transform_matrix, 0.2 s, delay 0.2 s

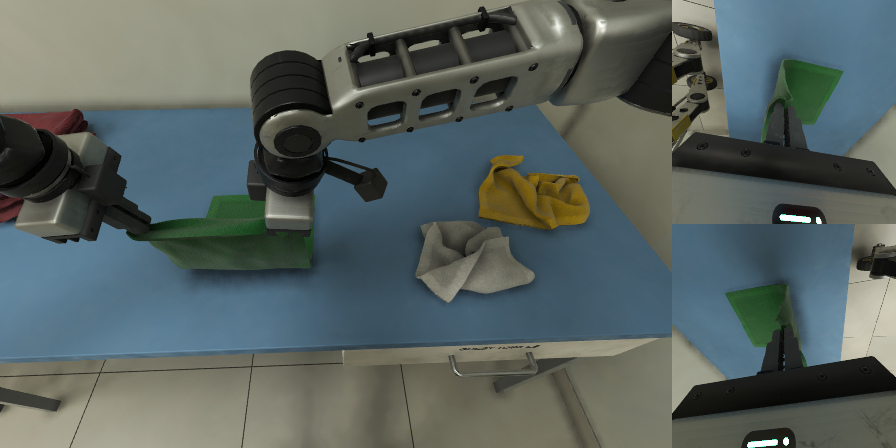R 383 65 1015, 25 15 -96, -97 -2 -26, 4. L 375 274 1015, 25 -13 -96, 97 3 25, 4. Base. Head 0 52. Camera 115 0 1344, 62 0 -79, 0 -100 0
right matrix: 0.061 -0.965 0.254 0.383 -0.988 -0.023 0.151 0.065 -0.139 -0.260 -0.955 1.015; gripper: 0.004
left matrix: 0.001 0.967 0.254 0.375 0.991 0.032 -0.126 0.274 -0.130 0.252 -0.959 1.015; gripper: 0.004
base: 0.000 0.000 0.000
head: 0.001 0.906

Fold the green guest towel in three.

right matrix: 0.044 -0.989 0.139 0.354 -0.988 -0.023 0.151 0.065 -0.146 -0.144 -0.979 0.986; gripper: 0.000
left matrix: -0.013 0.990 0.141 0.346 0.991 0.031 -0.127 0.273 -0.130 0.138 -0.982 0.986; gripper: 0.000
